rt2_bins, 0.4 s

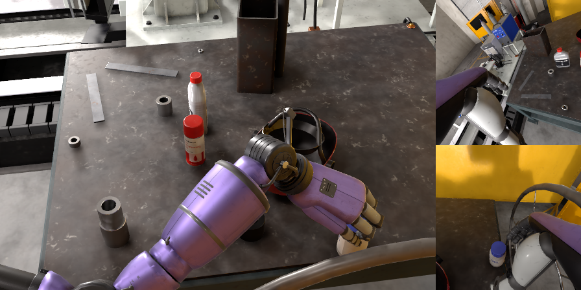R 866 -998 221, 38 16 -91, 27 -96 -5, 132, tips 27 3 218, 37 161 219, 7 161 219, -22 162 213, -47 159 190. L 658 120 561, 1 0 -100, -100 0 -1, 168, tips 26 19 216, 37 -182 218, 7 -183 219, -22 -184 213, -49 -181 180. Camera 4 -1315 1292, 56 45 -69, 61 -79 -2

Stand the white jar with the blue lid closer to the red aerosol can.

0 163 96 101 128 125 116 55 128 128 128 128 128 128 128 128 128 128 128 128 128 128 128 128 128 128 128 128 128 0 128 128 128 128 128 128 128 128 128 128 128 128 128 128 128
